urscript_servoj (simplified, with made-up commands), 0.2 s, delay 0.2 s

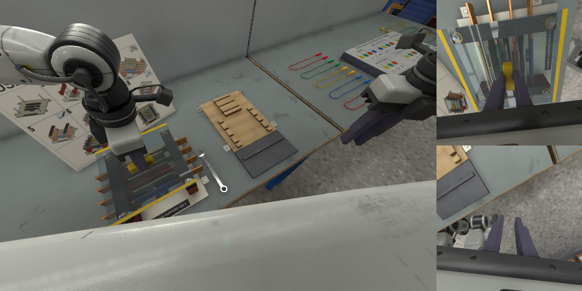R joints 84 91 -71 127 98 -100 -128, 312 -390 141, 0 0 -100, -25 -97 0, 24. L joints 109 38 -105 124 -77 89 16, 335 167 109, -6 16 -98, -92 -39 -1, 17. Torso joints 321. Base. Camera 138 -9 468, 52 -7 -85, -14 -99 0
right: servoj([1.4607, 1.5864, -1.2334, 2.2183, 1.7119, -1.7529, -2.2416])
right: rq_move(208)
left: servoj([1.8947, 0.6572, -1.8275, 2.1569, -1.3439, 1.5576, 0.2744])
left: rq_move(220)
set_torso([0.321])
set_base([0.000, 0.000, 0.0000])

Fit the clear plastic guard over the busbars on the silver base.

right: servoj([1.4601, 1.5874, -1.2337, 2.2181, 1.7122, -1.7522, -2.2423])
left: servoj([1.8894, 0.6501, -1.8275, 2.1538, -1.3454, 1.5532, 0.2785])
left: rq_move(255)
set_base([0.000, 0.000, 0.0001])
